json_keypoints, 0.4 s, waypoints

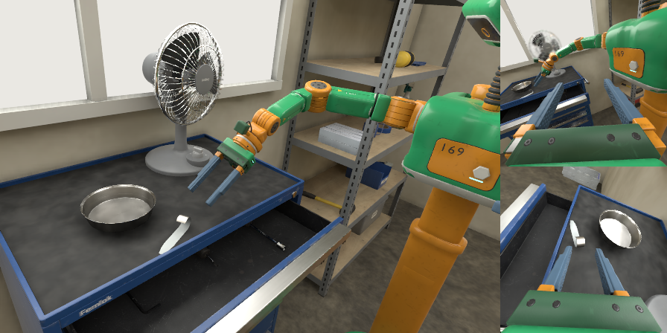R 548 -399 173, 79 -5 -60, 10 -97 21, 46. L 317 99 307, -31 -95 -7, -94 32 -11, 80. Camera 929 51 538, -69 -58 -44, -68 73 10
{"right": {"points": [452.8, -393.6, 245.5, 544.8, -367.2, 165.9, 551.6, -431.3, 179.9]}, "left": {"points": [354.5, 212.4, 315.3, 270.1, 114.4, 301.6, 364.4, 82.9, 312.1]}}

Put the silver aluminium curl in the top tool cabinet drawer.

{"right": {"points": [502.9, -386.6, 209.5, 596.0, -362.0, 130.6, 599.5, -426.9, 142.1]}, "left": {"points": [355.6, 212.7, 314.9, 271.3, 114.8, 301.2, 365.6, 83.2, 311.8]}}
